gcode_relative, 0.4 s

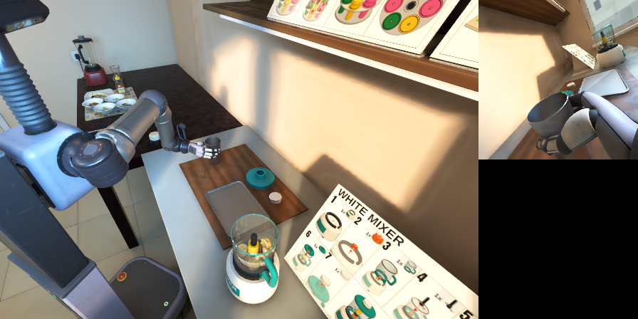R 552 -180 95, 82 -52 -22, -53 -85 0, 55, tips 13 6 104, 17 73 105, 3 73 105, -11 74 102. Base. Camera -191 -677 726, 70 35 -62, 44 -90 -1

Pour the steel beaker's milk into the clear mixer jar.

G91 G1 X-17.4 Y-23.5 Z30.3 A-0.2 B-0.2 C-3.8 S40.7
